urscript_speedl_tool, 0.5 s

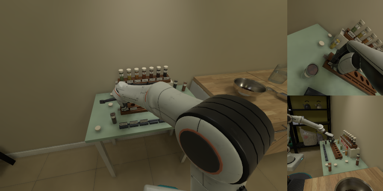R -134 558 565, 3 100 8, -20 -8 98, 0, tips 21 57 176, 33 77 178, 9 76 178, -15 60 80, -31 59 72. Base. Head 7 38. Camera 614, 0 62 78, 100 0 0

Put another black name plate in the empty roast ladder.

speedl(in_tool([-0.005, -0.001, 0.010, -0.01, 0.07, 0.00]), a=5)
rq_move(254)
set_thumb([-0.003, 0.001, 0.000])
set_index([0.000, 0.000, 0.000])
set_middle([0.000, 0.000, 0.000])
set_ring([0.000, 0.000, 0.000])
set_little([0.000, 0.000, 0.000])
set_base([0.000, 0.000, 0.000])
set_head([0.00, 0.00])
